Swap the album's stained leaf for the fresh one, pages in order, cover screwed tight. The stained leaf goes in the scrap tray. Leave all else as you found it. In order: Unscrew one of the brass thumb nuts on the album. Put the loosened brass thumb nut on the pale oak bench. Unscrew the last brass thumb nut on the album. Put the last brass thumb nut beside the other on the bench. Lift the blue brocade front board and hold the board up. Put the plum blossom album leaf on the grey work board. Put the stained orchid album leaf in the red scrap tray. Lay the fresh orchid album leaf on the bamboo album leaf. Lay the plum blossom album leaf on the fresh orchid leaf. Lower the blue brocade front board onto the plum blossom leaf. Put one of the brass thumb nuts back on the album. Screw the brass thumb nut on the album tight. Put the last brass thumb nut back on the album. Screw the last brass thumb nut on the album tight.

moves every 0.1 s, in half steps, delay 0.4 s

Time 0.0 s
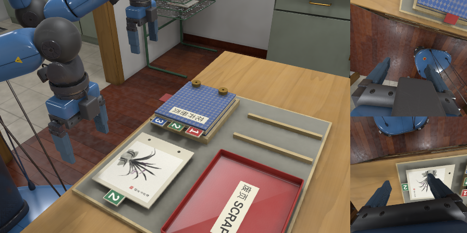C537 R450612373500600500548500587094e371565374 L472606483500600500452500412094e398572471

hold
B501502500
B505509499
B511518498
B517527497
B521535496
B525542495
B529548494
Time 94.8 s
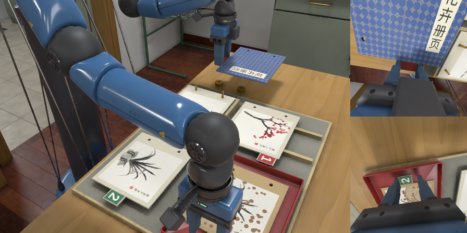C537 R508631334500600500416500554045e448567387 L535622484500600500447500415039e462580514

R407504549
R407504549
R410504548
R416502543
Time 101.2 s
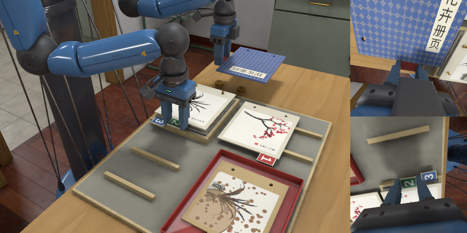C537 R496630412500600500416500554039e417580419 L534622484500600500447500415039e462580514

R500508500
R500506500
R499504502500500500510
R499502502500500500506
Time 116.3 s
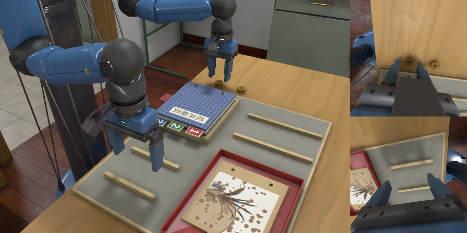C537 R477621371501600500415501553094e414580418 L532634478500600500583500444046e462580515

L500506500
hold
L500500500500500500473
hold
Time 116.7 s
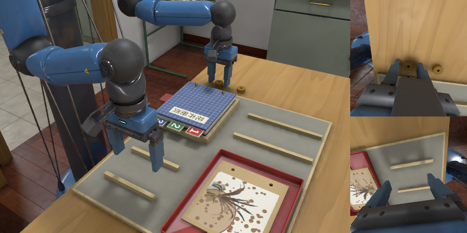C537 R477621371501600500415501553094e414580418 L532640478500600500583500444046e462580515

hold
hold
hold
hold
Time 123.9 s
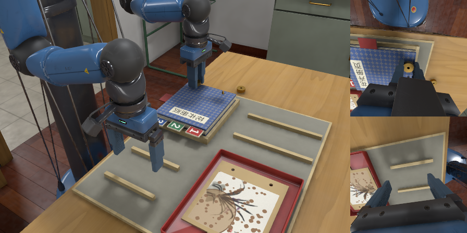C537 R477621371501600500415501553094e414580418 L512627458500600500561500579035e463579520

L500500500500430500500
L500500500500398500500
L500500500500390500500
L500500500500390500500
L500500500500388500500
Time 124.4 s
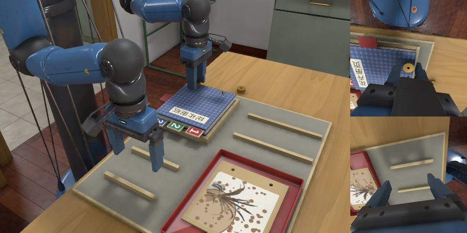C537 R477621371501600500415501553094e414580418 L512627458500600500549500587037e463579520

L500498500500388500500
L500498500500388500500
L500500500500388500500
L500500500500388500500
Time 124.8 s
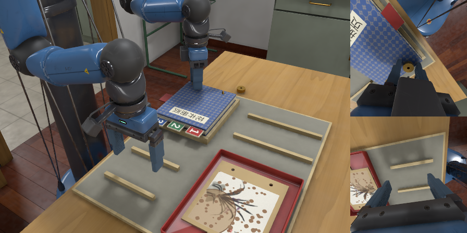C537 R477621371501600500415501553094e414580418 L512627458500600500468500595037e463579520

L500500500500388500500
L500500500500388500500
L499500502500390500500
L499498502500390500500
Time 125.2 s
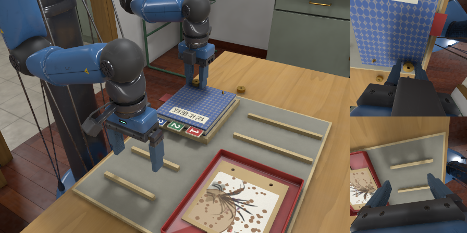C537 R477621371501600500415501553094e414580418 L512627458500600500408500539037e463579520

L500498500500388500500
L500500500498388499500
L500500500498388499500
L500500500500388500500
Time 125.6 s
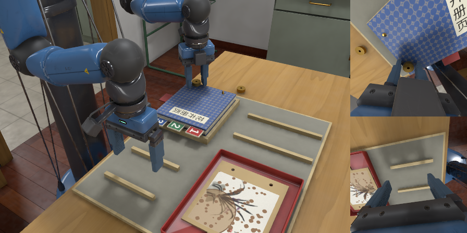C537 R477621371501600500415501553094e414580418 L512627458500600500409500457037e463579520

L500500500500388500500
L500500500500388500500
L500500500500388500500
L500500500498388499500
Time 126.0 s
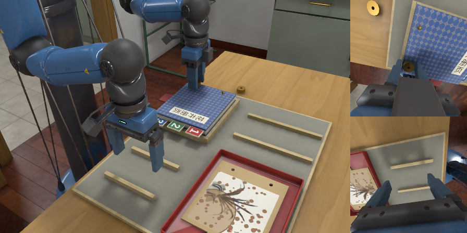C537 R477621371501600500415501553094e414580418 L512627458501600500472500404037e463579520

L500498500498390499500
L500498500500390500500
L500500500500388500500
L498500499500388500500
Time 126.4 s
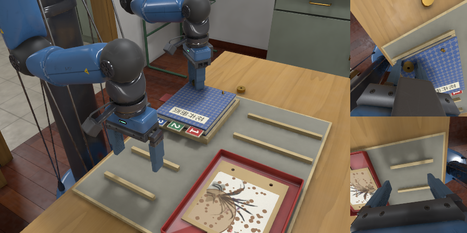C537 R477621371501600500415501553094e414580418 L512627458500600501554500416037e463579520

L498500499500414500482
L500500500498458499500
hold
hold
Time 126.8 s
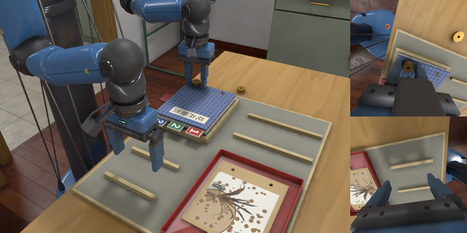C537 R477621371501600500415501553094e414580418 L512627458500600500599500484037e463579520

hold
hold
L500500500500526500493
L500500500500570500504
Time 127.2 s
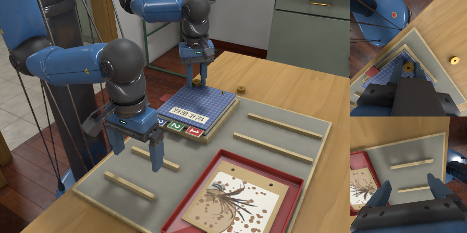C537 R477621371501600500415501553094e414580418 L512627458500600500599500513025e463579520

L500500500502600501500
L500500500502610501500
L500500500500612500500
L500500500500612500500
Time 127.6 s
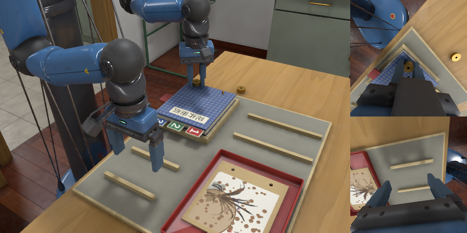C537 R477621371501600500415501553094e414580418 L512627458500600500599500489025e463579520

L500500500500612500500
L500500500500612500500
L500500500500612500500
L500500500500612500500
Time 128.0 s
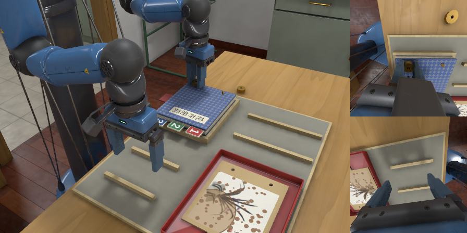C537 R477621371501600500415501553094e414580418 L512627458500600500558500418025e463579520

L499500502501612498500
L499500502501612498500
L499500502502612501500
L499500502502612501500
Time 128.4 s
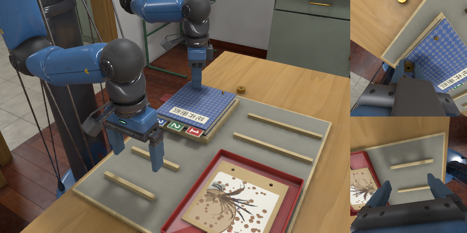C537 R477621371501600500415501553094e414580418 L512627458500600500477500403025e463579520

L499500502500612500500
L500500500501612498500
L500500500501612498500
L500500500500612500500
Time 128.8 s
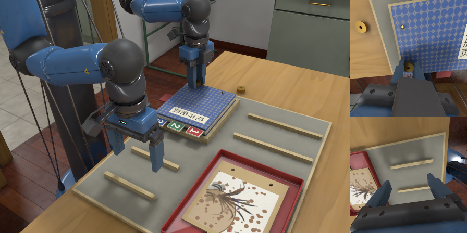C537 R477621371501600500415501553094e414580418 L512627458500600500412500453025e463579520

L500500500500612500500
L500500500500612500500
L500500500500612500500
L500500500500612500500
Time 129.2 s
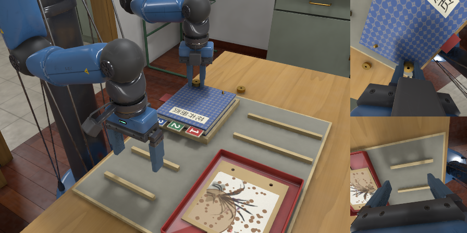C537 R477621371501600500415501553094e414580418 L512627458500600500406500535025e463579520

L500500500501612498500
L500500500501610498500
L500500500500612500500
L500500500500612500500
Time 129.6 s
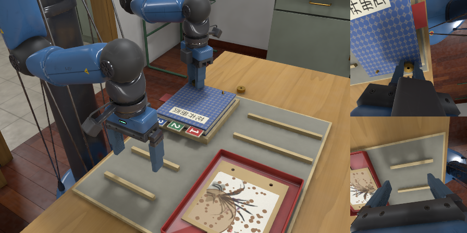C537 R477621371501600500415501553094e414580418 L512628458500600500464500593025e463579520

L500500500500586500500
L500500500500542500500
hold
hold
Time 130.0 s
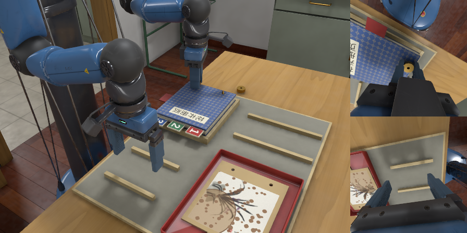C537 R477621372501600500415501553094e414580418 L512628458500600500546500589025e463579520

L500500500500500500512
hold
hold
hold
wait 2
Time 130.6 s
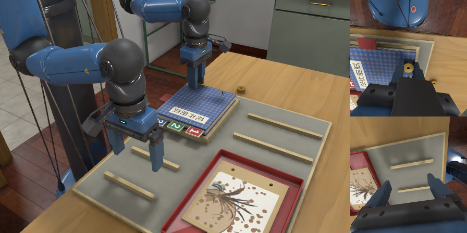C537 R477621371501600500415501553094e414580418 L512628458500600500561500579025e463579520

L500498500500492500500
L500498500500452500500
L500500500500412500500
L500500500500392500500
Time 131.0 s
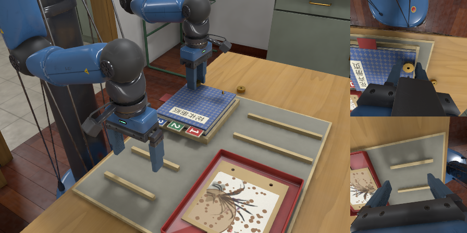C537 R477621371501600500415501553094e414580418 L512628458500600500561500579037e463579520

L500500500500388500500
L500498500500388500500
L500500500500388500500
L500500500500388500500
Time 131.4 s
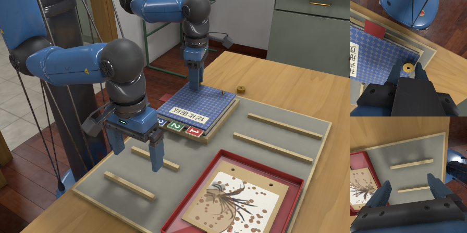C537 R477621371501600500415501553094e414580418 L512628458500600500510500599037e463579520

L499500502500390500500
L500498500500390500500
L500500500500388500500
L500500500500388500500
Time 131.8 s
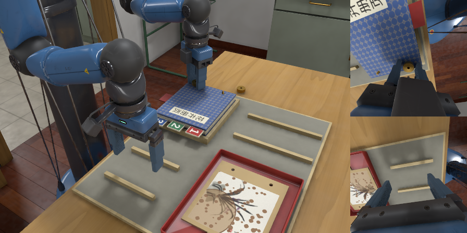C537 R477621371501600500415501553094e414580418 L512628458500600500432500573037e463579520

L500500500500388500500
L500498500500388500500
L500500500500388500500
L500500500498388499500
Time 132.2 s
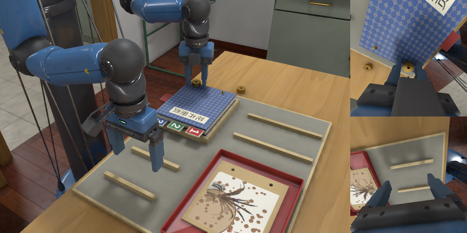C537 R477621371501600500415501553094e414580418 L512628458500600500400500498037e463579520

L500500500498388499500
L499498502500388500500
L500500500500388500500
L500500500500390500500
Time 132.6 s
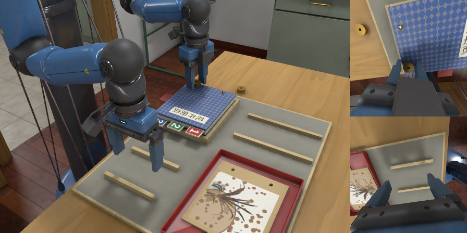C537 R477621371501600500415501553094e414580418 L512628458501600500435500424037e463579520

L500500500500390500500
L500498500498388499500
L498500499498388499500
L498500499499388502500
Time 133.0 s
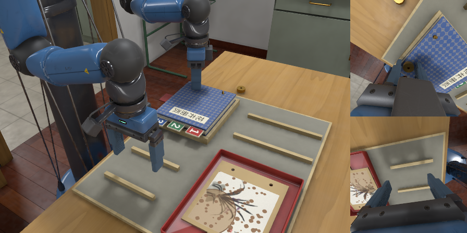C537 R477621371501600500415501553094e414580418 L512628458500600500514500401037e463579520

L500500500499388502500
L500498500500388500500
L500500500500396500482
L500500500500436500500
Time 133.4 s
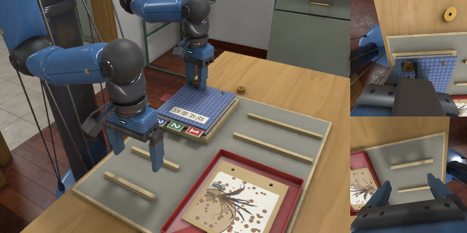C537 R477621371501600500415501553094e414580418 L512628458500600500583500445037e463579520

L500500500500478500500
hold
hold
hold
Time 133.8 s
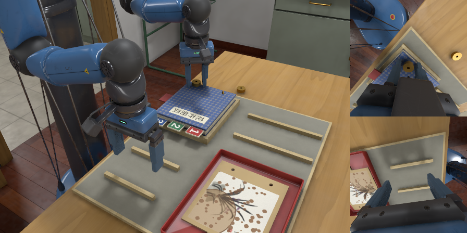C537 R477621371501600500415501553094e414580418 L512628458500600500599500511037e463579520

L500498500500508500493
L500500500500546500504
L500500500500588500500
L500500500500608500500
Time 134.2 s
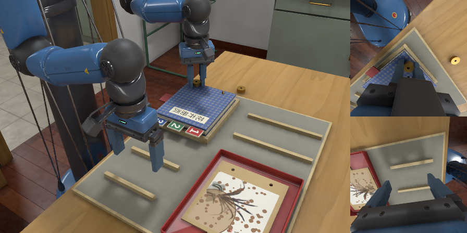C537 R477621371501600500415501553094e414580418 L512628458500600500599500513025e463579520

L500500500500612500500
L500500500500612500500
L500500500500612500500
L500500500500612500500
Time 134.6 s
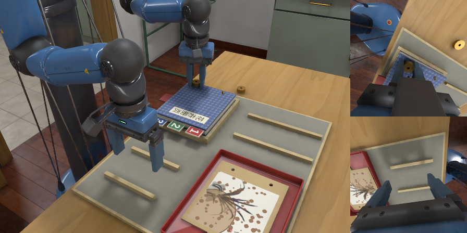C537 R477621371501600500415501553094e414580418 L512628458500600500591500459025e463579520

L500500500500612500500
L500500500500612500500
L500500500500612500500
L500500500500612500500
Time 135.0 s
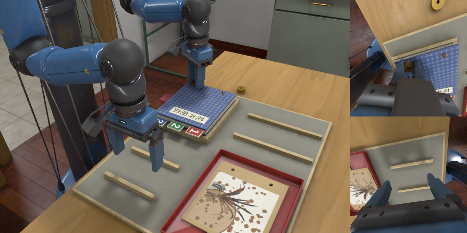C537 R477621371501600500415501553094e414580418 L512628458500600500529500404025e463579520

L500500500500612500500
L500500500500612500500
L500500500500612500500
L500500500500612500500
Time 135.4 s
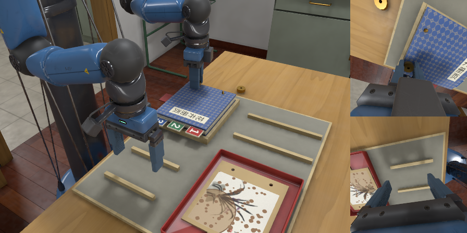C537 R477621371501600500415501553094e414580418 L512628458500600500448500415025e463579520

L500500500500612500500
L500500500500610500500
L500500500500610500500
L500500500500612500500
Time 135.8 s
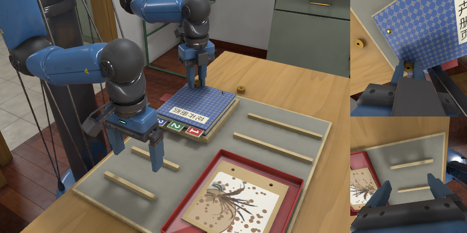C537 R477621371501600500415501553094e414580418 L512628458500600500401500483025e463579520

L500500500500612500500
L500500500500612500500
L500500500500612500500
L500500500500612500500
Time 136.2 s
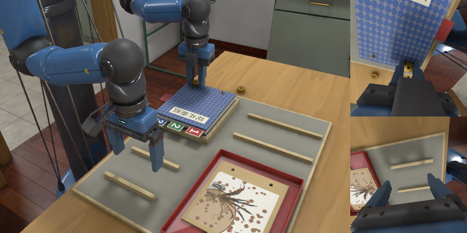C537 R477621371501600500415501553094e414580418 L512628458500600500421500562025e463579520

L500500500500612500500
L500500500500612500500
L500500500500604500500
L500500500500566500500
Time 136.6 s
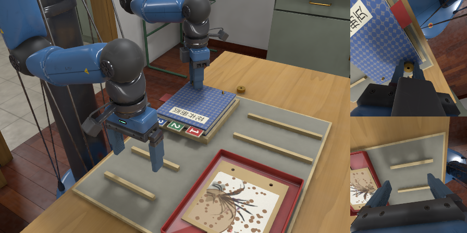C537 R477621371501600500415501553094e414580418 L512628458500600500494500600025e463579520

hold
hold
hold
L500500500500500500512
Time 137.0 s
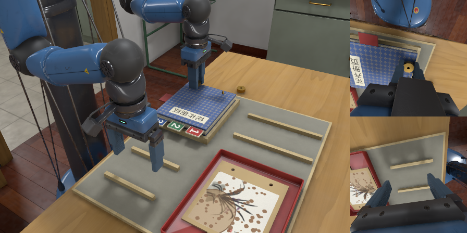C537 R477621371501600500415501553094e414580418 L512628458500600500560500580025e463579520

hold
hold
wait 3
L500498500500474500500
L500498500500430500500
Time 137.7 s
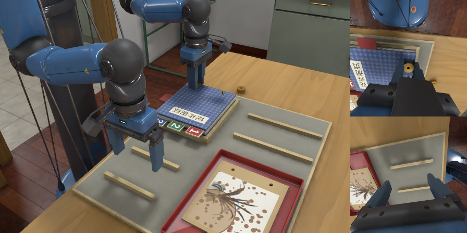C537 R477621371501600500415501553094e414580418 L512628458500600500561500579036e463579520

L500500500500400500500
L500500500500390500500
L499500502500388500500
L499500502500388500500
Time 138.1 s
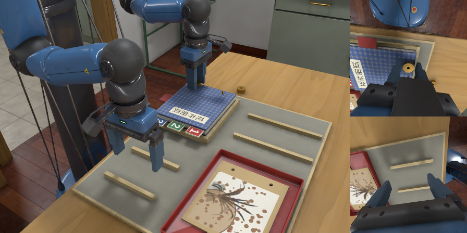C537 R477621371501600500415501553094e414580418 L512628458500600500548500587037e463579520

L500500500500388500500
L500498500500388500500
L500498500500388500500
L500500500500388500500
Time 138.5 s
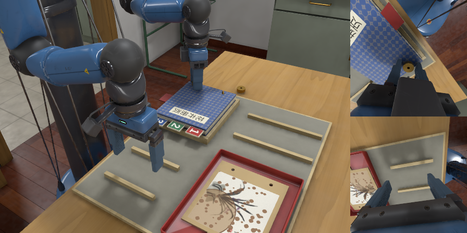C537 R477621371501600500415501553094e414580418 L512628458500600500468500595037e463579520

L500500500500390500500
L500500500500388500500
L500500500500388500500
L500500500500388500500
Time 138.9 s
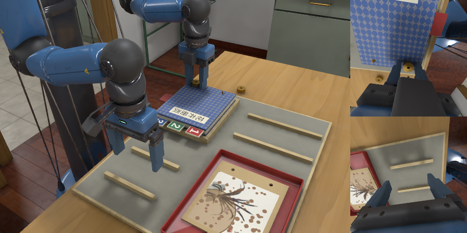C537 R477621371501600500415501553094e414580418 L512628458500600500408500539037e463579520

L500500500500388500500
L500498500500388500500
L500498500498390499500
L500500500498390499500
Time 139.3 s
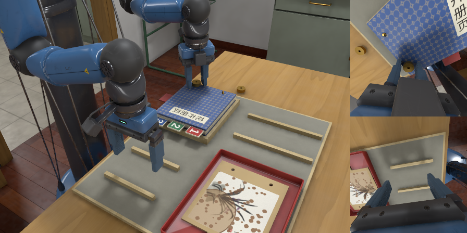C537 R477621371501600500415501553094e414580418 L512628458501600500410501457037e463579520

L498500499499388502500
L498500499499388502500
L500500500500388500500
L500500500500388500500
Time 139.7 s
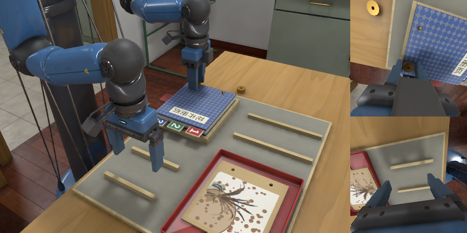C537 R477621371501600500415501553094e414580418 L512628458501600500472500404037e463579520

L500498500500388500500
L500498500500388500500
L500500500500388500500
L500500500500390500500
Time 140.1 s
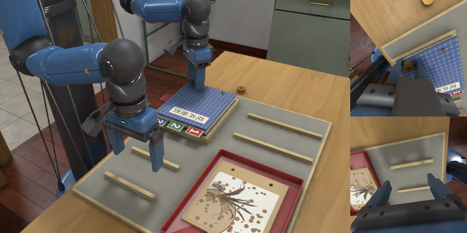C537 R477621371501600500415501553094e414580418 L512628458500600500554500416037e463579520

L500500500500414500482
L500500500500458500500
hold
hold
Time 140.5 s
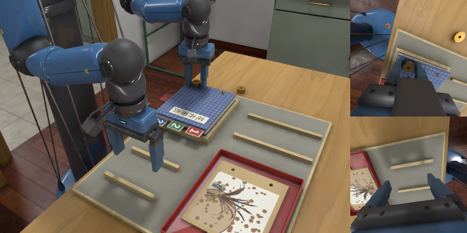C537 R477621371501600500415501553094e414580418 L512628458500600500599500484037e463579520

hold
hold
L500498500501526498493
L500498500501570498504
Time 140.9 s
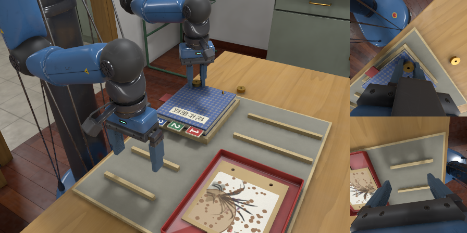C537 R477621371501600500415501553094e414580418 L512628458500600500599500513026e463579520

L500498500500600500500
L500498500500610500500
L500498500500612500500
L500498500500612500500
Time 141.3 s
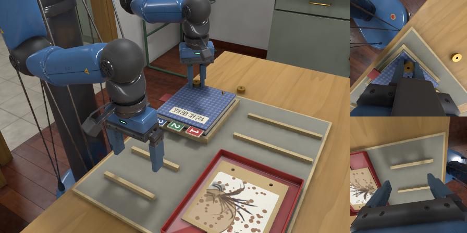C537 R477621371501600500415501553094e414580418 L512628458500600500599500488025e463579520

L500498500500612500500
L500498500500612500500
L500498500500612500500
L500498500500612500500
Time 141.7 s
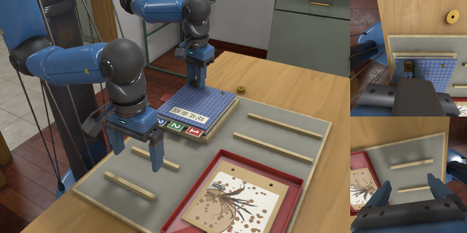C537 R477621371501600500415501553094e414580418 L512628458500600500558500418025e463579520

L500498500500612500500
L500498500500612500500
L500498500500612500500
L499498502500612500500
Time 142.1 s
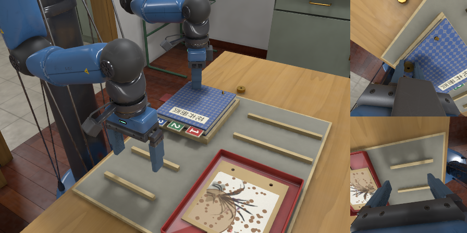C537 R477621371501600500415501553094e414580418 L512628458500600500477500403025e463579520

L499498502500612500500
L500498500500612500500
L500498500500612500500
L500498500500612500500
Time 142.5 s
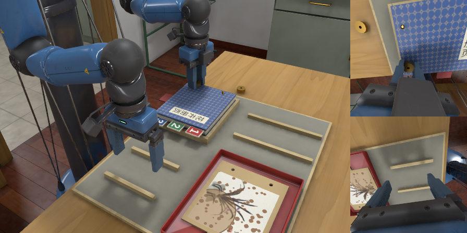C537 R477621371501600500415501553094e414580418 L512628458500600500412500453025e463579520

L500498500500612500500
L500498500501612498500
L500498500501612498500
L500498500500612500500
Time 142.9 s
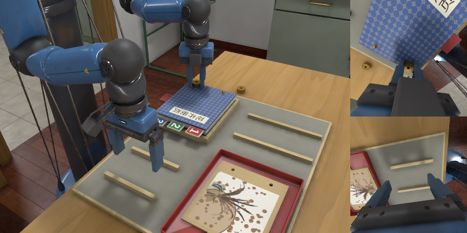C537 R477621371501600500415501553094e414580418 L512628458500600500406500535025e463579520

L500498500500612500500
L500498500500612500500
L500498500500610500500
L500498500500610500500
